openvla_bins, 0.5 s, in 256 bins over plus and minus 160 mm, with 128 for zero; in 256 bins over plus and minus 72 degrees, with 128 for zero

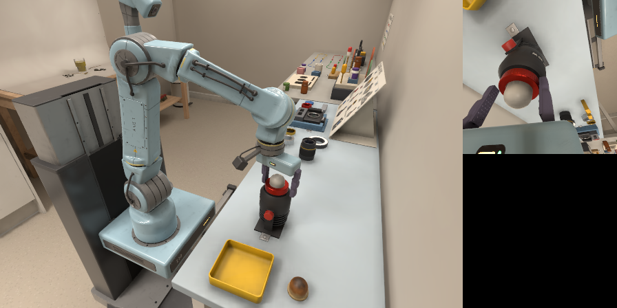R 94 65 664, 0 85 53, -74 -35 57, 72. Camera 538, 0 -85 -53

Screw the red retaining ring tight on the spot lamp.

128 128 128 128 128 128 91
